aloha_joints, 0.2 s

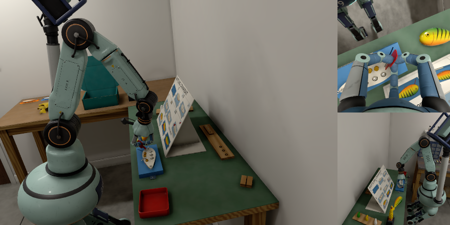R joints 4 8 135 28 46 -65, 258 64 55, -20 34 -92, 80 60 5, 0, tips 0 -9 132, 6 5 132, -6 5 132. Torso joints 242. Base. Camera 238 -938 625, 15 91 -40, 97 -21 -10
[0.066, 0.136, 2.351, 0.493, 0.797, -1.127, 0.00, 0.000, -0.009, 0.132, 0.006, 0.005, 0.132, -0.006, 0.005, 0.132, 0.242, 0.000, 0.000, 0.000]

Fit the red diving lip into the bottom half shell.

[0.063, 0.146, 2.353, 0.495, 0.779, -1.145, 0.00, 0.000, -0.004, 0.129, 0.001, 0.000, 0.128, 0.000, 0.000, 0.127, 0.242, 0.000, 0.000, 0.000]
